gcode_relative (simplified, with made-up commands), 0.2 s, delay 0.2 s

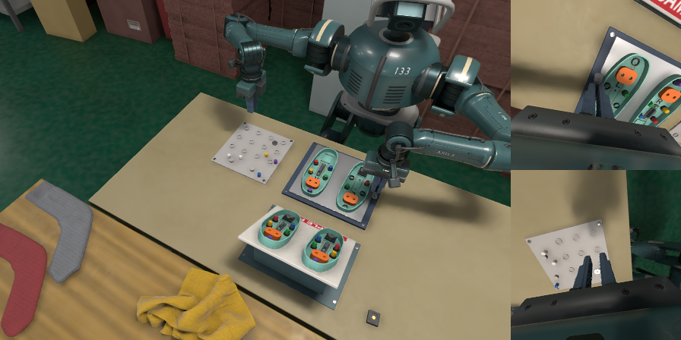R 320 -338 117, -1 0 -100, -100 -2 1, 15. L 399 133 77, 0 1 -100, 20 -98 -1, 5. Base. Camera 1094 148 897, -54 -33 -77, -52 86 -1

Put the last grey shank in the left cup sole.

T2 G91 G1 X-7.5 Y-13.4 Z-9.1 A0.0 B-0.4 C-2.1 S0.3
